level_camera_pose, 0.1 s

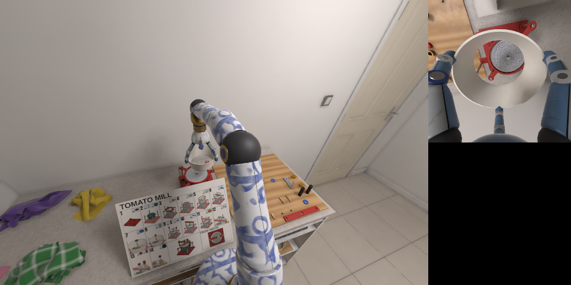R -66 474 569, -1 100 -1, -92 -1 39, 142, tips 0 -83 145, 72 42 145, -73 41 144. Base. Camera 1621, 0 57 82, 100 0 0
R483619392499600499408499539142t500500500i500500500m500500500 B500500500

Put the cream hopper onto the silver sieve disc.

R476627393498600500408498539137t500518505i477485507m525484507
